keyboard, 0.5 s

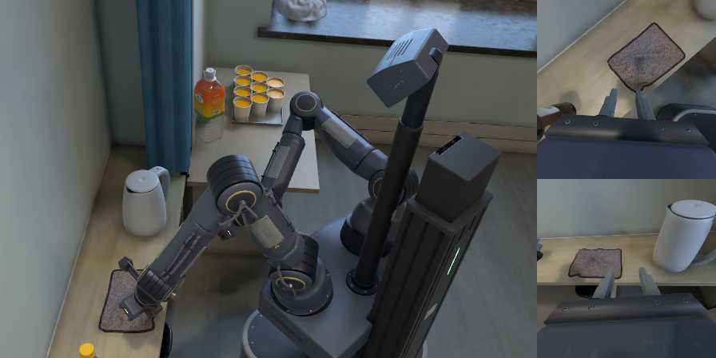R -101 1249 1142, -88 47 -8, -9 0 100, 45. L -217 1257 875, -30 91 30, 70 0 71, 32. Camera 1403, 6 67 74, 100 -9 0

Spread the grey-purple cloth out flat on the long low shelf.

L> a33 f31 w20 k1 q15 l1 x3
